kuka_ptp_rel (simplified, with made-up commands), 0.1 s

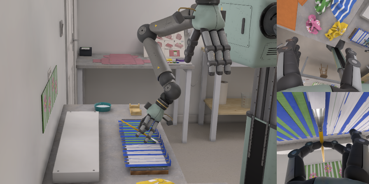R joints 64 50 -131 121 15 -71 26, 425 -225 75, 62 -10 -78, 25 97 7, 2, tips 0 -12 129, 23 78 145, 0 7 130, -23 77 145. L joints -31 144 27 82 -78 46 -156, 548 424 527, 0 0 -100, 0 -100 0, 126, tips 0 76 145, 23 -74 147, 0 -74 147, -23 -74 147. Torso joints 867. Base. Camera 1093 1246 720, -39 -88 -27, -92 40 3

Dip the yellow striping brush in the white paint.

R: PTP_REL {A1 -1.31, A2 1.17, A3 4.16, A4 -1.10, A5 -4.95, A6 1.54, A7 1.67}
R: GRIP(0.0)
L: PTP_REL {A1 -0.07, A2 0.08, A3 -0.04, A4 -0.16, A5 -0.01, A6 0.09, A7 -0.10}
